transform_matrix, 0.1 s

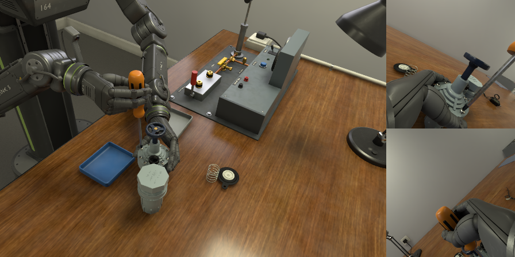R 570 -211 244, 69 71 -10, 72 -69 4, 9, tips 13 29 103, 20 51 104, 5 49 104, -8 36 47, -18 34 43. L 601 -223 70, 8 -95 -31, -100 -8 -1, 71, tips 11 1 104, 18 -87 105, 3 -79 107, -11 -77 103, -23 -77 90. Camera 840 -581 566, -29 69 -67, 87 49 12
right matrix: 0.045 0.719 0.694 0.570 0.101 -0.694 0.713 -0.211 0.994 0.038 -0.104 0.244; gripper: 0.009; thumb: 0.013 0.029 0.103; index: 0.020 0.051 0.104; middle: 0.005 0.049 0.104; ring: -0.008 0.036 0.047; little: -0.018 0.034 0.043
left matrix: 0.017 -0.997 0.080 0.601 -0.309 -0.082 -0.947 -0.223 0.951 -0.009 -0.310 0.070; gripper: 0.071; thumb: 0.011 0.001 0.104; index: 0.018 -0.087 0.105; middle: 0.003 -0.079 0.107; ring: -0.011 -0.077 0.103; little: -0.023 -0.077 0.090

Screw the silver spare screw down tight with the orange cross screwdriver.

right matrix: 0.067 0.500 0.864 0.575 0.063 -0.866 0.496 -0.214 0.996 0.022 -0.090 0.244; gripper: 0.000; thumb: 0.013 0.047 0.096; index: 0.018 0.043 0.101; middle: 0.005 0.044 0.101
left matrix: 0.025 -0.996 0.080 0.602 -0.310 -0.084 -0.947 -0.222 0.950 -0.001 -0.311 0.069; gripper: 0.056; thumb: 0.013 -0.019 0.105; index: 0.016 -0.078 0.107; middle: 0.003 -0.065 0.105; ring: -0.010 -0.076 0.103
